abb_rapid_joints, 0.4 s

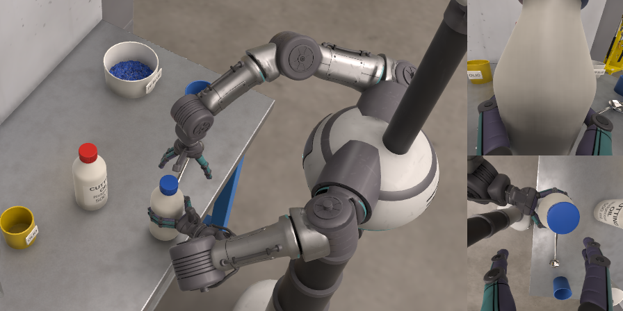R joints 115 -23 52 58 -41 -67 51, 331 109 215, 0 0 -100, 98 20 0, 83, tips 0 -50 96, 8 49 97, -8 49 97. L joints 68 38 41 106 130 -83 -133, 359 140 100, 97 -25 -7, -25 -97 0, 55, tips 0 33 95, 8 -34 97, -8 -34 97. Torso joints 478. Camera 32 814 1335, 17 -57 -81, -89 -44 13
T_ROB_R: MoveAbsJ [115.0,-23.3,51.5,58.4,-41.1,-67.2,51.0], vmax, fine, tool0;
T_ROB_R: g_MoveTo 83.2;
T_ROB_R: Set_thumb [0.0,-49.9,96.1];
T_ROB_R: Set_index [7.6,49.0,96.9];
T_ROB_R: Set_middle [-7.6,49.0,96.9];
T_ROB_L: MoveAbsJ [68.4,38.1,41.1,106.1,129.5,-83.4,-132.9], vmax, fine, tool0;
T_ROB_L: g_MoveTo 55.4;
T_ROB_L: Set_thumb [0.0,32.5,95.3];
T_ROB_L: Set_index [7.6,-34.1,96.5];
T_ROB_L: Set_middle [-7.6,-34.4,96.7];
Set_torso [478.4];

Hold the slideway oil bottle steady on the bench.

T_ROB_R: MoveAbsJ [115.0,-23.3,51.5,58.5,-41.2,-67.2,51.1], vmax, fine, tool0;
T_ROB_L: MoveAbsJ [65.7,33.8,43.0,108.7,131.6,-88.2,-138.1], vmax, fine, tool0;
T_ROB_L: g_MoveTo 40.9;
T_ROB_L: Set_thumb [0.0,-7.7,79.2];
T_ROB_L: Set_index [7.6,3.5,85.8];
T_ROB_L: Set_middle [-7.6,4.3,85.9];
